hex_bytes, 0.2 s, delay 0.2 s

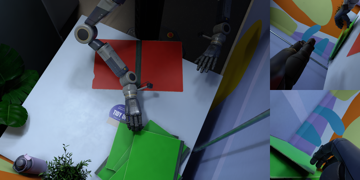R 17 1283 270, 10 65 -76, 12 -76 -64, 29, tips 15 24 124, 21 68 126, 4 69 125, -13 68 122, -28 72 110. L 370 1286 565, -9 62 -78, 53 69 49, 29, tips 55 -104 74, 26 -143 97, 4 -153 102, -18 -145 97, -40 -123 85. Camera 2089, 0 94 34, 100 0 0

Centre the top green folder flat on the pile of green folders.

8258478767DE7EF7E8C498018217FC8007E5802800800800800800800800800800800800800800800800B17800800800800800800800800800800800800800800800
